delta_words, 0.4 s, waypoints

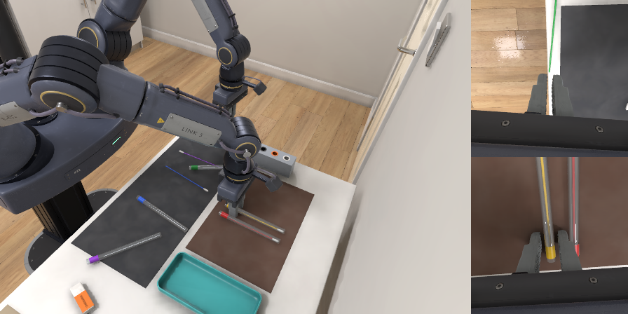R 43 638 473, 2 100 -2, -47 0 -88, 21. L 19 593 761, 0 100 0, -56 0 -83, 6. Camera 651, 5 70 71, 100 -6 0

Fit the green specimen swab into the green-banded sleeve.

R left 3 up 17 tipaway 0 open 5 L right 1 down 14 near 1 open 2
